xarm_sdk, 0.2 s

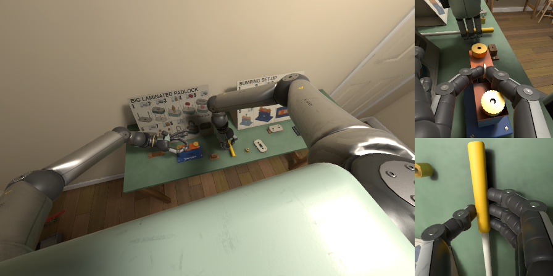R 467 -257 873, -16 -29 -94, 4 95 -30, 12, tips 0 -17 145, 23 13 146, 0 13 146, -23 12 146. L 486 -7 954, -23 -91 -34, -97 26 -4, 0, tips 0 10 145, 23 -82 143, 0 -6 147, -23 -82 143. Base. Head -16 58. Camera 121 -18 1600, 50 -15 -85, -28 -96 0
right.set_servo_cartesian([466.6, -256.9, 872.9, -162.3, -7.9, 174.9])
right.set_gripper_position(80)
right.move_thumb(0.0, -16.8, 144.7)
right.move_index(23.0, 12.6, 146.0)
right.move_middle(0.0, 12.7, 146.1)
right.move_ring(-23.0, 11.7, 146.1)
left.set_servo_cartesian([485.6, -6.7, 953.7, -173.7, -69.9, -110.9])
left.set_gripper_position(0)
left.move_thumb(0.0, 9.5, 145.0)
left.move_index(23.0, -81.9, 142.8)
left.move_middle(0.0, -6.2, 146.9)
left.move_ring(-23.0, -82.0, 143.3)
base.move(0.0, 0.0, 0.0)
head.move(-16.4, 58.5)

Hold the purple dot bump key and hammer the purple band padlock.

right.set_servo_cartesian([466.0, -258.6, 871.2, -160.8, -8.2, 174.2])
right.set_gripper_position(0)
right.move_thumb(0.0, 4.8, 134.7)
right.move_index(23.0, 1.1, 141.4)
right.move_middle(0.0, 0.7, 141.2)
right.move_ring(-23.0, 1.9, 142.7)
left.set_servo_cartesian([486.2, -6.3, 953.6, -173.9, -69.8, -110.7])
left.move_thumb(0.0, 1.8, 142.1)
left.move_index(23.0, -82.0, 142.7)
left.move_middle(0.0, 0.2, 144.3)
left.move_ring(-23.0, -81.8, 143.4)
base.move(0.0, -0.1, 0.0)
head.move(-16.2, 58.4)
